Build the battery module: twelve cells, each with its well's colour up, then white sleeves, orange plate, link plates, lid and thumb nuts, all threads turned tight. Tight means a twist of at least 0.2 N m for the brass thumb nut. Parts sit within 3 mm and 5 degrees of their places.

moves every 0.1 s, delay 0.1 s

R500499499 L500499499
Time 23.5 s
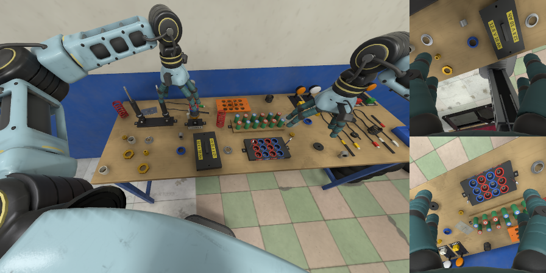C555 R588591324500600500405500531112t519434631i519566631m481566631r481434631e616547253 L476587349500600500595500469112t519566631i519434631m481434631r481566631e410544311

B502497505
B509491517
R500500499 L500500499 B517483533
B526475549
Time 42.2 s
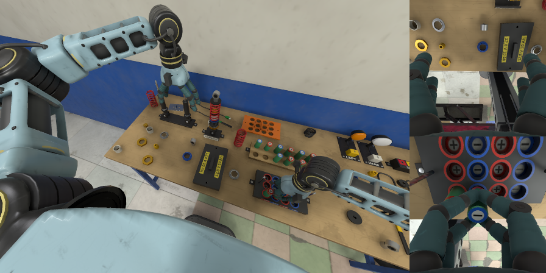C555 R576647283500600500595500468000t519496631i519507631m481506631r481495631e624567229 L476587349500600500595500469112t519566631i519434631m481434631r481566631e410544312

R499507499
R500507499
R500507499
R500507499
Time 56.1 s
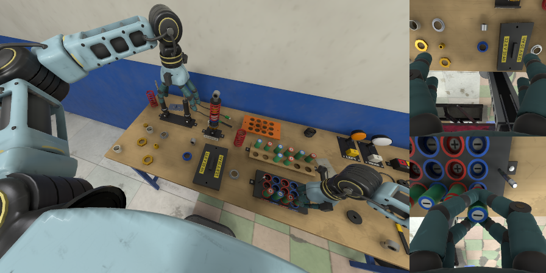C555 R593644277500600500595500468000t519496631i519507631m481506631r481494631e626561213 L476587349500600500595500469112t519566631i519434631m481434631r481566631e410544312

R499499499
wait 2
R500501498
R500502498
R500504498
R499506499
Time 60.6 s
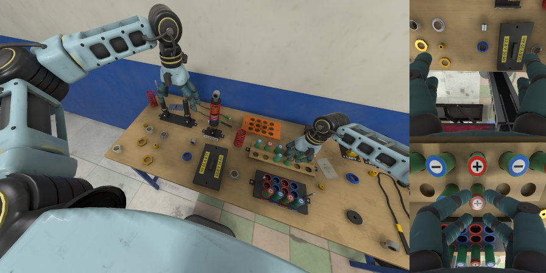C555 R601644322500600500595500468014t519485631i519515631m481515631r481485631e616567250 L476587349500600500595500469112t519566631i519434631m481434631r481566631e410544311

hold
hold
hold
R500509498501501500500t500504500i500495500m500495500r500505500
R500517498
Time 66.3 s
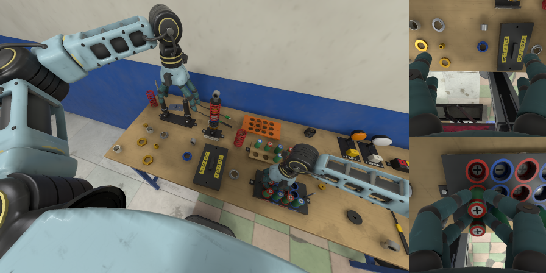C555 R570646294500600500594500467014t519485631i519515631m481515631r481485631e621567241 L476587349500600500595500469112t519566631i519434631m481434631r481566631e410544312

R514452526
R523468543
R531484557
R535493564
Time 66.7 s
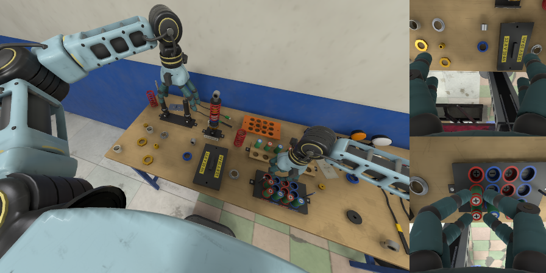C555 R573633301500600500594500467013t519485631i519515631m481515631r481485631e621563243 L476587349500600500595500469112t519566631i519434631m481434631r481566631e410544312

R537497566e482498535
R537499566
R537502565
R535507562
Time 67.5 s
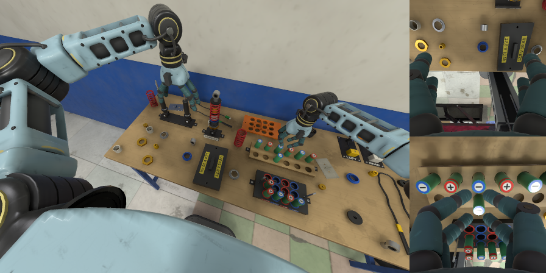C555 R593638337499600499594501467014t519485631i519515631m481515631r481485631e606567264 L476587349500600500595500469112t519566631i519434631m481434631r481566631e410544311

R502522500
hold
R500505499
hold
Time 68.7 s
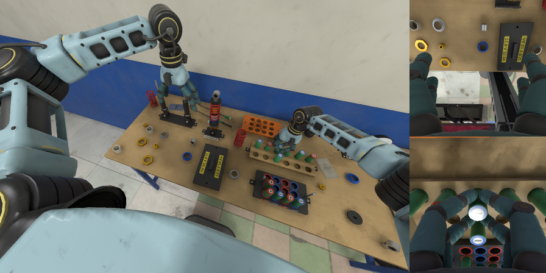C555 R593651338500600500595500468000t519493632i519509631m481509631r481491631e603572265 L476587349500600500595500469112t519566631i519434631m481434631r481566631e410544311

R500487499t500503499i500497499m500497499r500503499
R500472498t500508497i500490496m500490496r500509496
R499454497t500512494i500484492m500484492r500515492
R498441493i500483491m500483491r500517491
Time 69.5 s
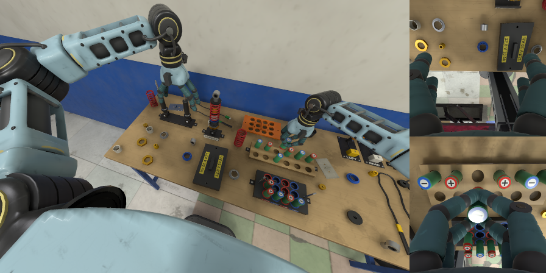C555 R591628331500600501595500468000t519496631i519507631m481506631r481494630e613562257 L476587349500600500595500469112t519566631i519434631m481434631r481566631e410544311

R480487434
R479494430e524494455
R478499429e520496456
R478503430e517497457
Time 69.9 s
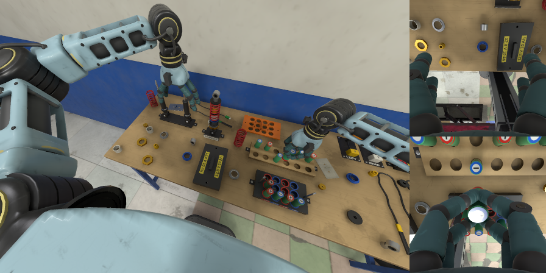C555 R585626311500600501595500468000t519496631i519507631m481506631r481494630e621560244 L476587349500600500595500469112t519566631i519434631m481434631r481566631e410544311

R479516436e512502464
R482529444
R487540461
R492545476
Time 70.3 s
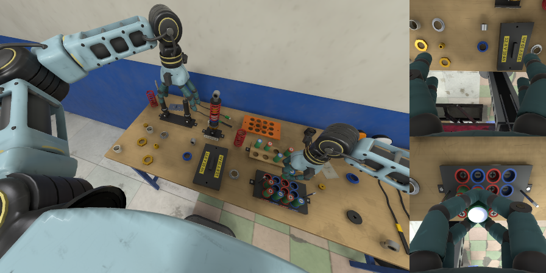C555 R580631296500600501595500468000t519496631i519507631m481506631r481494630e624560235 L476587349500600500595500469112t519566631i519434631m481434631r481566631e410544312

R496539488
R498530495
R499519497
hold
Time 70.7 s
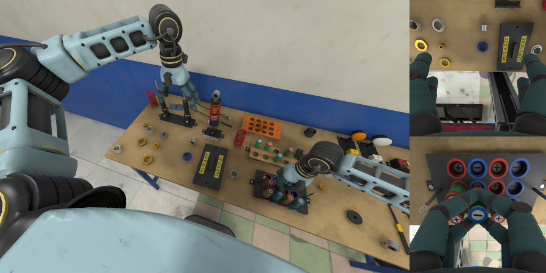C555 R579642291500600500595500468000t519496631i519507631m481506631r481494630e624564233 L476587349500600500595500469112t519566631i519434631m481434631r481566631e410544311

hold
hold
hold
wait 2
R499500500
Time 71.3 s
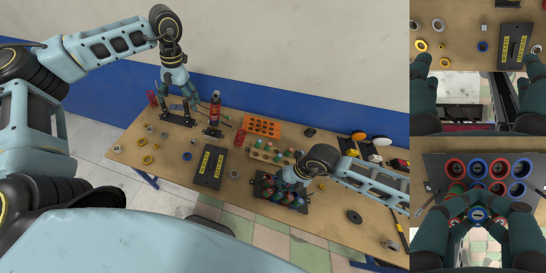C555 R579644291500600500595500468000t519496631i519507631m481506631r481494630e624565234 L476587349500600500595500469112t519566631i519434631m481434631r481566631e410544312

R499502500
R499504500
R500506499
R500507499
R500507499
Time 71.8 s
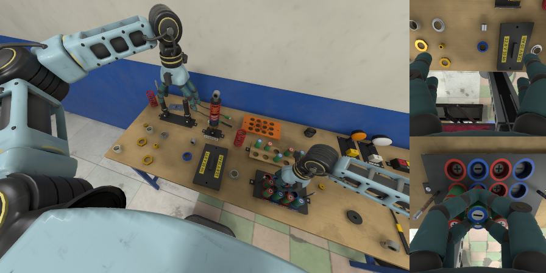C555 R579646291500600500595500468000t519496631i519507631m481506631r481494630e623566234 L476587349500600500595500469112t519566631i519434631m481434631r481566631e410544312

R500507499
R499507499
R499507499
R499507499
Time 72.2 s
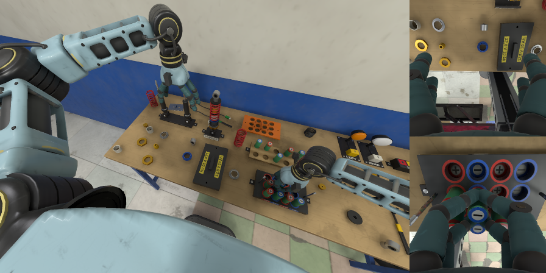C555 R579648291500600500595500468000t519496631i519507631m481506631r481494630e623567235 L476587349500600500595500469112t519566631i519434631m481434631r481566631e410544312

R500507499
R500507499
R500507499
R500505499
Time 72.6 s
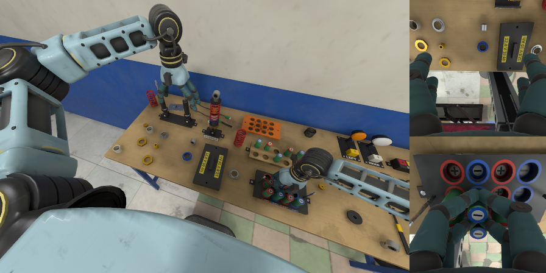C555 R579650291500600500595500468000t519496631i519507631m481506631r481494630e623568235 L476587349500600500595500469112t519566631i519434631m481434631r481566631e410544312

hold
hold
R499500499
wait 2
R500501499500501500500t499509495i500486493m500487493r500513493
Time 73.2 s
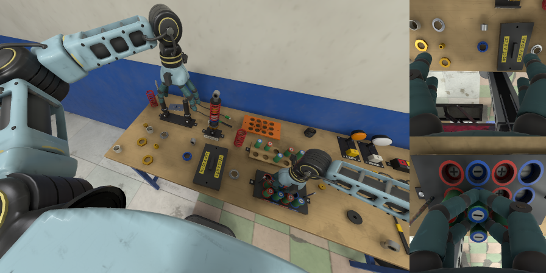C555 R578652291500600500595500468000t519496631i519507631m481506631r481494630e623568235 L476587349500600500595500469112t519566631i519434631m481434631r481566631e410544312

R500502499t499501498i500494497m500496497r500504497
R500503499t499492500i500504500m500506500r500494500
Rt500490500i500508500m500509500r500491500
R500499499m500508501r500492501
R500492499t500495501i500507501m500506501r500494501
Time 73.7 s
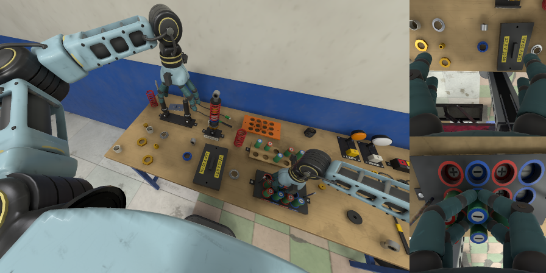C555 R579652291500600500594500467007t519488631i519511631m481511630r481489630e623569235 L476587349500600500595500469112t519566631i519434631m481434631r481566631e410544312

R499479499i500503500
R500465500t500499500m500501500
R503450502
R508442505
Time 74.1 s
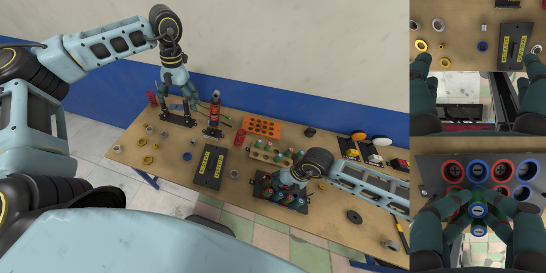C555 R579646291500600500594500467014t519485631i519515631m481515631r481485631e624566234 L476587349500600500595500469112t519566631i519434631m481434631r481566631e410544312

R524451516e504479495
R540467527
R554483536
R560493540
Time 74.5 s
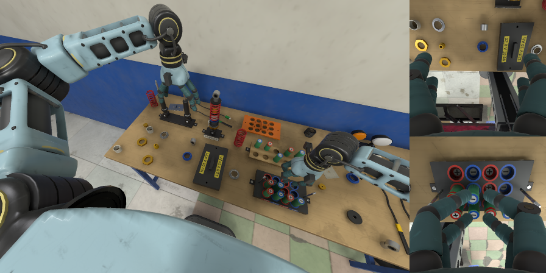C555 R584633295500600500594500467014t519485631i519515631m481515631r481485631e625561232 L476587349500600500595500469112t519566631i519434631m481434631r481566631e411544312

R563497542
R564498542
R564499542
R563500542
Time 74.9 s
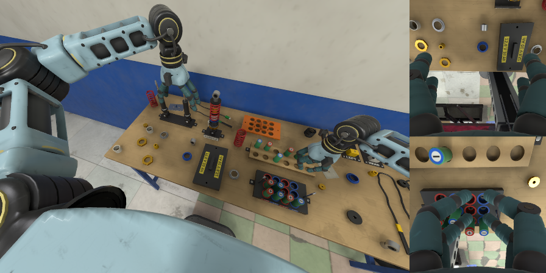C555 R605631310499600499594501467014t519485631i519515631m481515631r481485631e623561238 L476587349500600500595500469112t519566631i519434631m481434631r481566631e410544311

R563503542
R559509539
R545522529
R529534518
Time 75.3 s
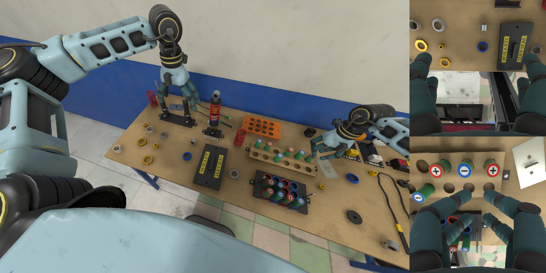C555 R623633323498600499594501467014t519485631i519515631m481515631r481485631e618563249 L476587349500600500595500469112t519566631i519434631m481434631r481566631e410544311

R514537508
R506532503
R501522500
R500512499
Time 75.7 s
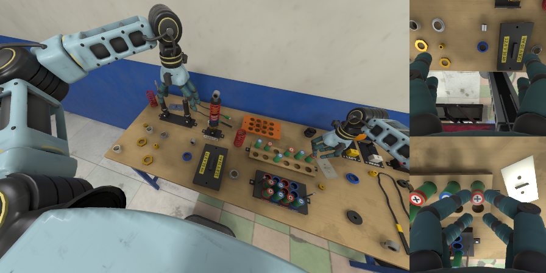C555 R629643326499600499594501467014t519485631i519515631m481515631r481485631e614568254 L476587349500600500595500469112t519566631i519434631m481434631r481566631e410544311

hold
hold
hold
hold
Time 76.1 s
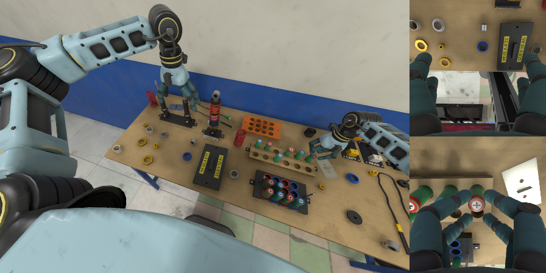C555 R629645326500600500594500467014t519485631i519515631m481515631r481485631e614568254 L476587349500600500595500469112t519566631i519434631m481434631r481566631e410544311

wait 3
R499498499
hold
hold
R498508498t500504500i500496500m500495500r500505500
R497517498501499500500
R497522498t500504500i500496500r500505500
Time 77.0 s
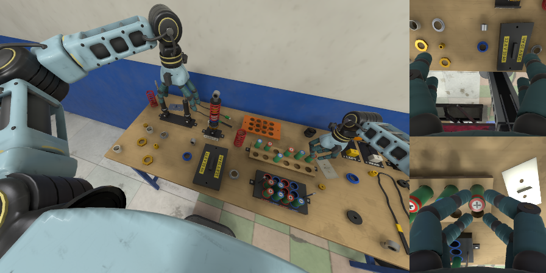C555 R629646326500600500594500467011t519487631i519514631m481513631r481487631e614569254 L476587349500600500595500469112t519566631i519434631m481434631r481566631e410544311

R498520498t500504500i500496500m500495500r500505500
Rt500504500i500496500m500495500r500505500
R500503498t500504500i500496500m500495500r500505500
R499486499t500505500i500495500m500496500r500504500
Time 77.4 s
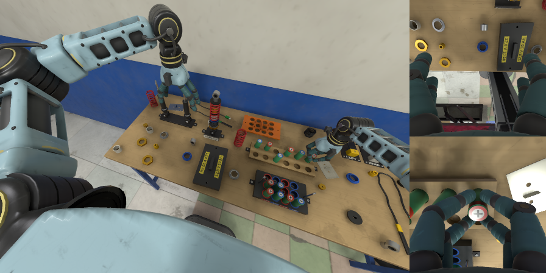C555 R628652326500600500595500468002t519491631i519509631m481508631r481492631e613571255 L476587349500600500595500469112t519566631i519434631m481434631r481566631e410544311

R498469498i500495500
R492455493t500504498i500494497m500492497r500508497
R484450484t500508496i500487494m500485493r500515493
R470461472t500511494i500482491m500481490r500519490
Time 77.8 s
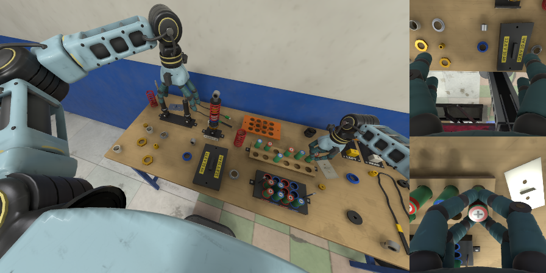C555 R627643325500600501595500468000t519494631i519507631m481506632r481493632e616566250 L476587349500600500595500469112t519566631i519434631m481434631r481566631e410544311

R458476461499500500500e520483461
R449489453
R444496448
R442499447
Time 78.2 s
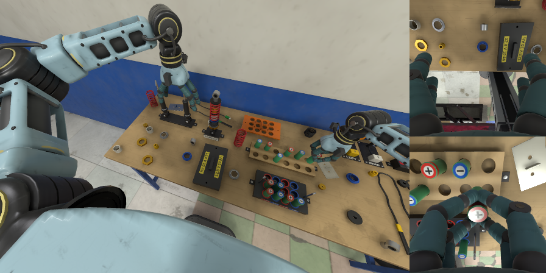C555 R616635315501600501595499468000t519495630i519506631m481505631r481494632e623562238 L476587349500600500595500469112t519566631i519434631m481434631r481566631e410544311

R442500446
R442500447
R444501448499501501500
R452509456
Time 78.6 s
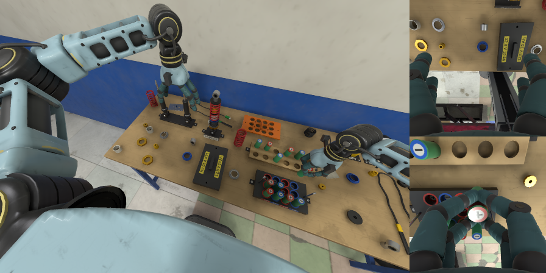C555 R599635299501600501595499468000t519495630i519506631m481505631r481494632e625561228 L476587349500600500595500469112t519566631i519434631m481434631r481566631e410544312

R463518466
R477524478
R488524488
R495517494
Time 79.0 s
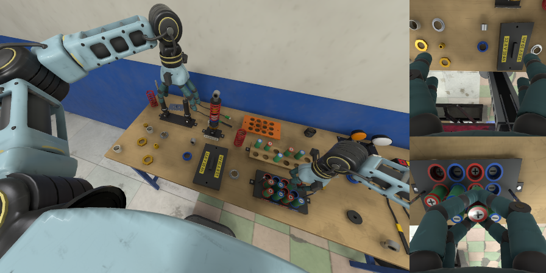C555 R588640289501600500595499467000t519495630i519506631m481505631r481494632e625563226 L476587349500600500595500469112t519566631i519434631m481434631r481566631e410544312

hold
hold
hold
hold
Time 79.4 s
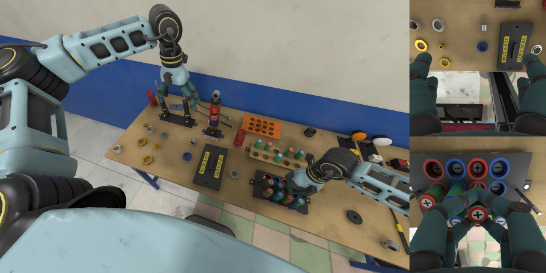C555 R587644288500600500595500467000t519495630i519506631m481505631r481494632e625564226 L476587349500600500595500469112t519566631i519434631m481434631r481566631e410544312

hold
R500500500
R500501500
R500502500
R500504499
R500505499
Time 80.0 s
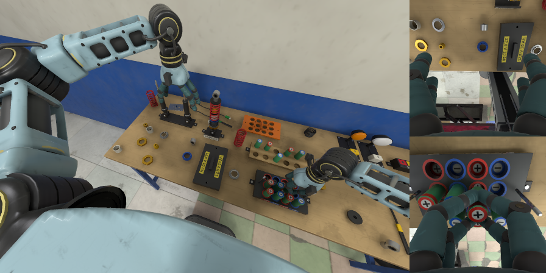C555 R587644288500600500595500467000t519495630i519506631m481505631r481494632e625564226 L476587349500600500595500469112t519566631i519434631m481434631r481566631e410544312

R500506499
R500507499
R500507499
R500507499
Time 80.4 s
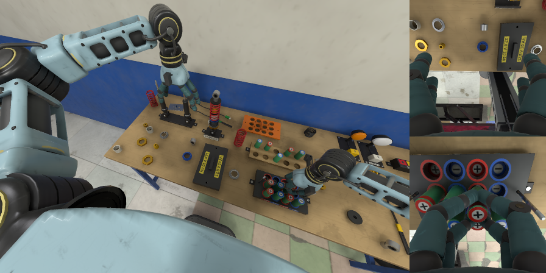C555 R588646288500600500595500467000t519495630i519506631m481505631r481494632e625565227 L476587349500600500595500469112t519566631i519434631m481434631r481566631e410544312

R499507499
R499507499
R499507499
R500507499
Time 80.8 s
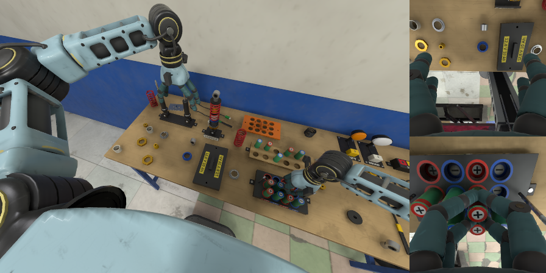C555 R588649288500600500595500467000t519495630i519506631m481505631r481494632e625566227 L476587349500600500595500469112t519566631i519434631m481434631r481566631e410544312

R500507499
R500506499
hold
hold
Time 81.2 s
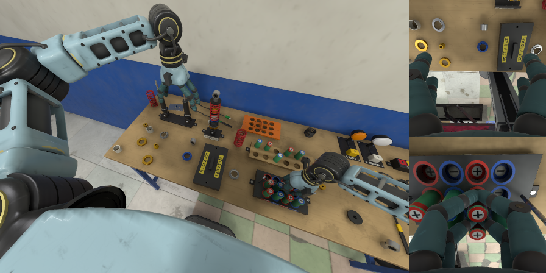C555 R588651288500600500594500467000t519495630i519506631m481505631r481494632e625567228 L476587349500600500595500469112t519566631i519434631m481434631r481566631e410544312

hold
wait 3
Re500497503
R500501499
hold
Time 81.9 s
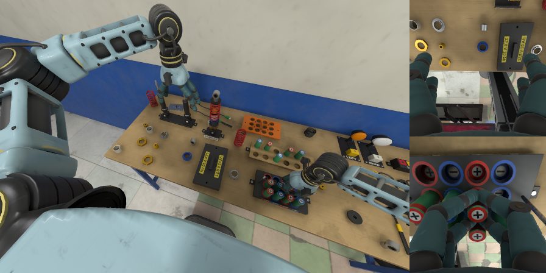C555 R588651288500600500595500467000t519495630i519506631m481505631r481494631e625566228 L476587349500600500595500469112t519566631i519434631m481434631r481566631e410544312

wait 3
R500501500t500508496i500486493m500485492r500516492
R500502499t500501499i500495497m500494496r500506496
R500503499t500493500i500505499m500506499r500495499
Rt500491501i500509500m500509500r500491500
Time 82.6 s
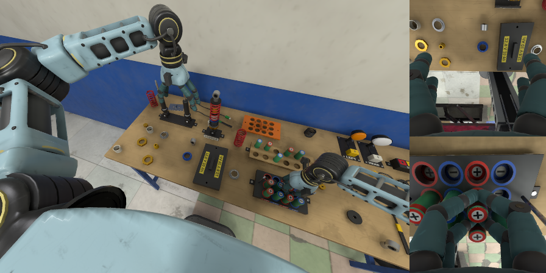C555 R588652289500600500595500467000t519494630i519506631m481506631r481494631e625566229 L476587349500600500595500469112t519566631i519434631m481434631r481566631e411544312

R499499499
R499492500i500507501r500493501
R499479499i500503501m500503500r500497500
R500465500i500501500
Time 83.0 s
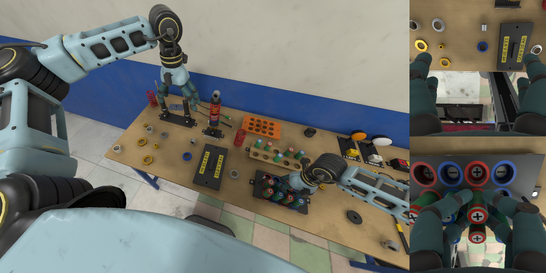C555 R588651288500600500595500467013t519486631i519515631m481514631r481485631e625566228 L476587349500600500595500469112t519566631i519434631m481434631r481566631e410544312

R500451503
R500442511
R501452529
R502468549
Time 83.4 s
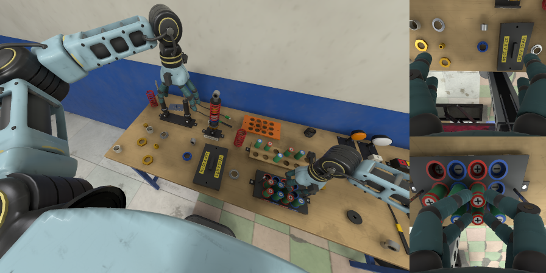C555 R588637290500600500594500467013t519486631i519515631m481515631r481485631e625562227 L476587349500600500595500469112t519566631i519434631m481434631r481566631e410544312

R502484564
R502494573e481501560
R502500574e475501563
R502507571e471505559
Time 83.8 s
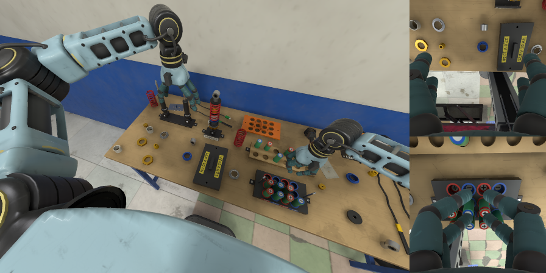C555 R589632309500600499595500467013t519486631i519515631m481515631r481485631e620562244 L476587349500600500595500469112t519566631i519434631m481434631r481566631e410544311

R501521553
R501534534
R500537516
R501533506
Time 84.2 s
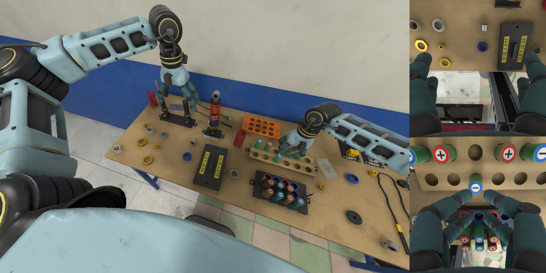C555 R589638325500600499595500467013t519486631i519515631m481515631r481485631e614566255 L476587349500600500595500469112t519566631i519434631m481434631r481566631e410544311

R501522501
hold
hold
hold
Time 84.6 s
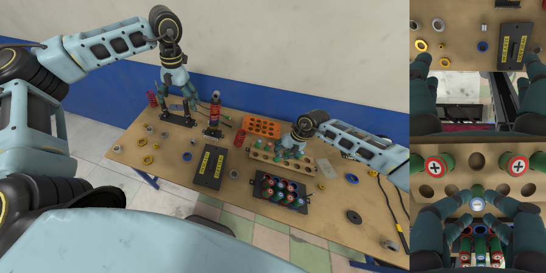C555 R589645326500600499595500467013t519486631i519515631m481515631r481485631e612568256 L476587349500600500595500469112t519566631i519434631m481434631r481566631e410544311

hold
hold
R499509498t500505500i500496500m500495500r500505500
R498517498501499500500
R498521498t500506500i500496500m500495500r500505500
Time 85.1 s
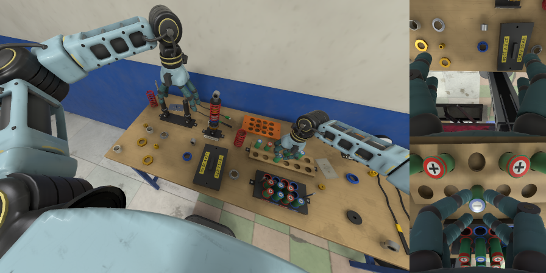C555 R589646326500600500595500467010t519488631i519514631m481513631r481487631e612569256 L476587349500600500595500469112t519566631i519434631m481434631r481566631e410544311

R499519498t500506500i500496500m500495500r500505500
Rt500506500i500496500m500495500r500505500
R500503499i500496500m500495500r500505500
R500487499i500495500m500496500r500504500
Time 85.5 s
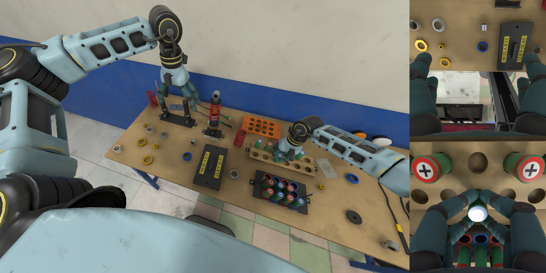C555 R589652326500600500595500468000t519495632i519509631m481508631r481492631e611571257 L476587349500600500595500469112t519566631i519434631m481434631r481566631e410544311

R500471497i500497500m500498500r500502500
R501454491t499505497i500493497m500493496r500508496
R503445481t499507496i500490495m500489495r500511495
R506454463t500510495i500486493m500485493r500515493
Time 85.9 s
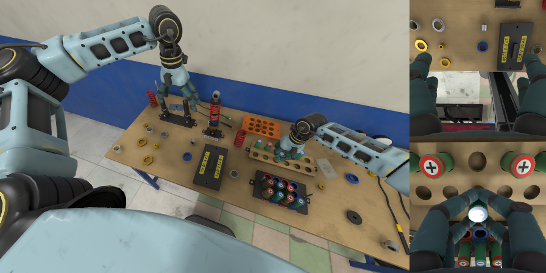C555 R589646325500600501595500468000t519495632i519508632m481507632r481493632e613568255 L476587349500600500595500469112t519566631i519434631m481434631r481566631e410544311

R510468447t500511494i500483491m500483491r500517491
R512484434
R513493428i500484492
R513499425498501501500
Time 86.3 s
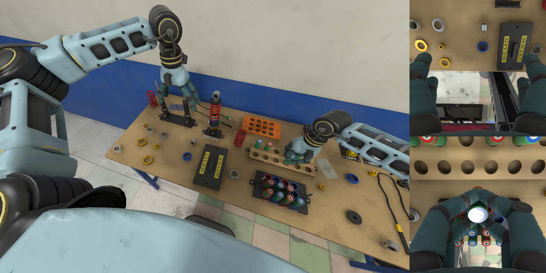C555 R592634310500600502595500468000t519496631i519507631m481506631r481495631e623562238 L476587349500600500595500469112t519566631i519434631m481434631r481566631e410544311

R512503427
R509515440
R506527456
R504531474499500500500
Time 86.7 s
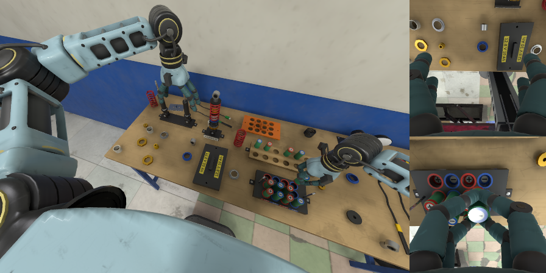C555 R596636290500600501595500467000t519496631i519507631m481506631r481495631e626561221 L476587349500600500595500469112t519566631i519434631m481434631r481566631e410544312

R502528487
R501518494
hold
hold
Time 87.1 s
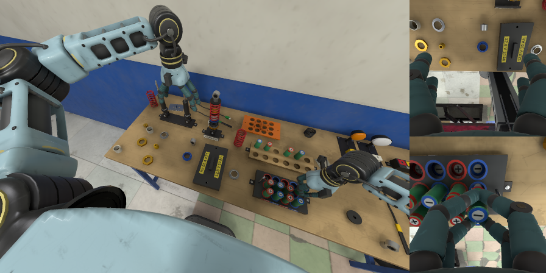C555 R597644286500600500595500467000t519496631i519507631m481506631r481495631e626563219 L476587349500600500595500469112t519566631i519434631m481434631r481566631e410544312

hold
R499500499
hold
hold
R499500500
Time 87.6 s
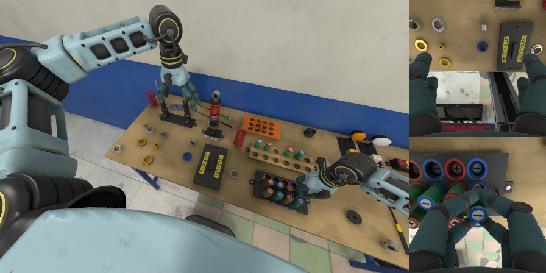C555 R597645285500600500595500467000t519496631i519507631m481506631r481495631e626563219 L476587349500600500595500469112t519566631i519434631m481434631r481566631e410544312

R499501499
R499503499
R499505499
R499506499
R499506499
